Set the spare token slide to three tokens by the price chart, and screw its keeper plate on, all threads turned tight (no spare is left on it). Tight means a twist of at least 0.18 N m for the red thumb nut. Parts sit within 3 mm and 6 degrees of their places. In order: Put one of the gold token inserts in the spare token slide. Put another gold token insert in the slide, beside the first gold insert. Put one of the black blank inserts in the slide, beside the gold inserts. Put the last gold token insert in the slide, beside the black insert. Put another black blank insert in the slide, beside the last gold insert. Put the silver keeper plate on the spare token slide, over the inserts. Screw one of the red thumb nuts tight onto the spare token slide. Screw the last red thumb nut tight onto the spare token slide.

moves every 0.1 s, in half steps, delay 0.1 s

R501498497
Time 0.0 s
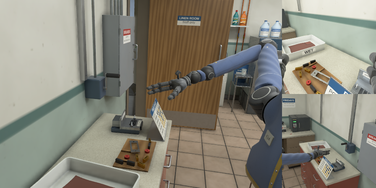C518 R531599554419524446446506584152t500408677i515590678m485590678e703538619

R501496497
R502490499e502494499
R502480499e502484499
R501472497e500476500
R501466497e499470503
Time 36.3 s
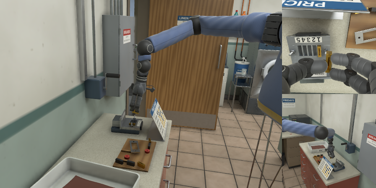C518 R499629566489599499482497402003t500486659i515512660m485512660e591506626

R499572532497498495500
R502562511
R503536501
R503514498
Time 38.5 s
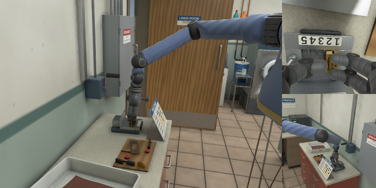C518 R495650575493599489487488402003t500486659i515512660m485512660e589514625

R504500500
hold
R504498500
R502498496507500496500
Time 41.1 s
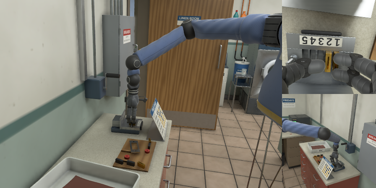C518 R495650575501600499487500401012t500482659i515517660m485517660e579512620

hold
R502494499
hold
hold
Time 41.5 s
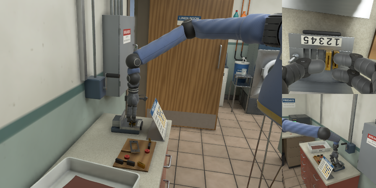C518 R495649575501600499487500401012t500482659i515517660m485517660e580512620

R502498499t500504500i500496500m500496500
R503500501501500502500t500505500i500495500m500495500
R503500501t500505500i500495500m500495500
R503500501t500504500i500495500m500495500
R502500499t500504500i500495500m500495500
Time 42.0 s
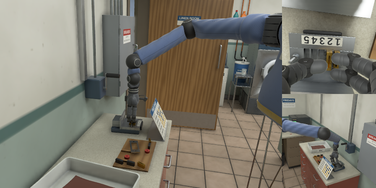C518 R495649575500600500487500401003t500486659i515513660m485513660e580512620

R502502496t500504500i500495500m500495500
R502502496t500500499i500499500m500499500
R502504499t500502498i500498499m500498499
R502506499t500504497i500496498m500496498
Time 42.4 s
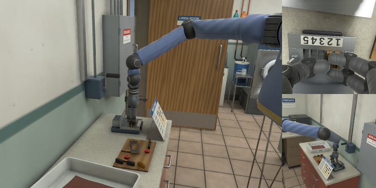C518 R495650575500600500487500401000t500490659i515508660m485508660e580512620

R503506498t500506497i500495498m500495498
R503510501
R504512502i500497499
R504516502
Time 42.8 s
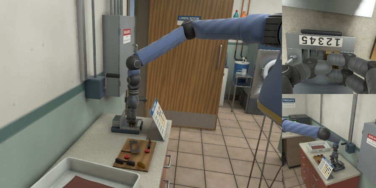C518 R495651575500600500487500401000t500493656i515505658m485505658e579513620

R503518501
R503520501
R504522502
R504526502
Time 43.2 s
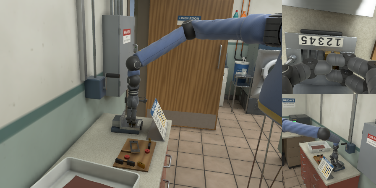C518 R495652575500600500487500401000t500493656i515505657m485505657e579514620

R504528502
R504530502500502500500
R505530504
R505530504
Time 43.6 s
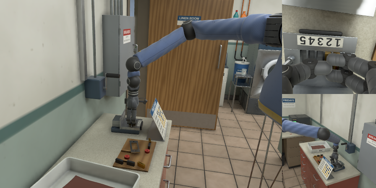C518 R495653575500600500487500401000t500494654i515505656m485505656e578514619

R505528504
R505518504
R505510504
R505502504
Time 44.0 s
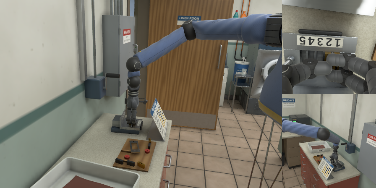C518 R495653575500600499487499401000t500494654i515505656m485505656e579515619

R506498501
R506498501
hold
hold
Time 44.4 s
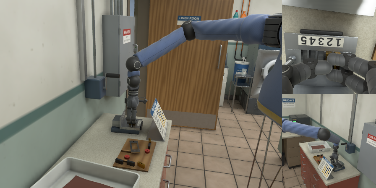C518 R495653575500600500487500401000t500494656i515506658m485505658e579514620

hold
R503492498e496492498
R503482498t500498500i500502500m500502500e500490500
R502466496t500491501i500509501m500509501
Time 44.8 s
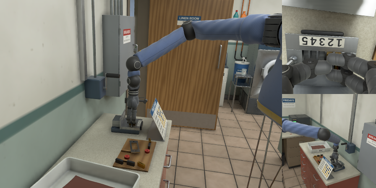C518 R495653576500600500486500401000t500493656i515505658m485505658e579513620

R503450493t500486503i500514502m500514502
R502428485502502503500t500488502m500513502
R499414469504504507500i500508501m500508501
R496412441507506515500e508474505
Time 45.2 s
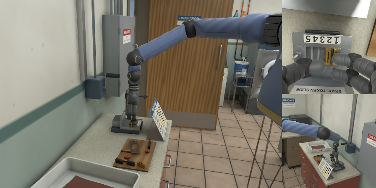C518 R495643575499600500486500401013t500481659i515517660m485517660e582510622

R494424416510510522500e499476498
R492442394509512532500e487488494
R491462385507512533500e474498486
R487476380501514531500e457504478
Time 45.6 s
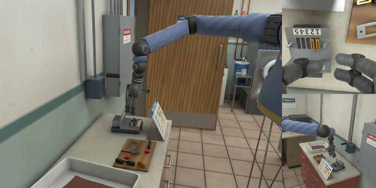C518 R493628562486599506480503402019t500479659i515520660m485520660e582505622

R488488377496514524500e445508466
R485492377491514515500e434510459
R484496375488514508500e426508448
R484502375486512497500e421510439
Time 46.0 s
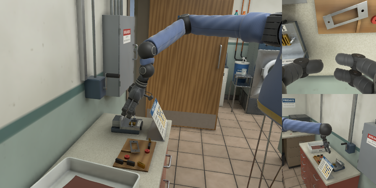C518 R489624534467594508469497405019t500479659i515520660m485520660e570505614

R484506375485512488500e415510431
R483514380488512477500e408510416
R482524386491512470500e406514406
R480540391493512467500e408526393
